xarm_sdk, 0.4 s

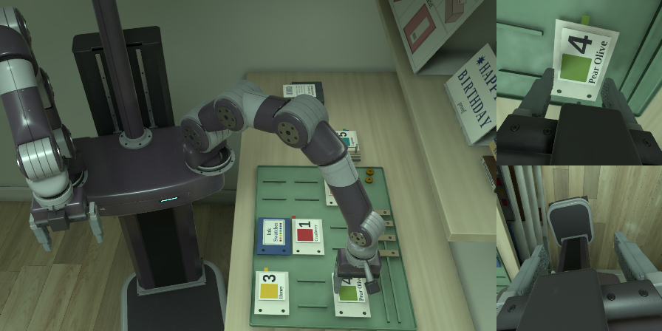R 327 -123 308, 0 0 -100, 0 -100 0, 94. L 401 483 55, -1 -1 -100, 23 97 -1, 68. Base. Camera 1040 132 1122, -72 12 -69, 18 98 -3
right.set_servo_cartesian([327.5, -123.1, 308.3, 179.9, 0.1, 0.0])
right.set_gripper_position(850)
left.set_servo_cartesian([401.4, 483.0, 55.2, -179.4, -0.3, 166.7])
left.set_gripper_position(617)
base.move(0.0, 0.0, 0.0)

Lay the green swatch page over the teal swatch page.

right.set_servo_cartesian([327.6, -122.9, 308.2, 179.9, 0.1, 0.0])
left.set_servo_cartesian([402.0, 483.3, 32.0, -179.5, -0.2, 166.7])
left.set_gripper_position(670)
base.move(-0.3, 0.0, 0.0)
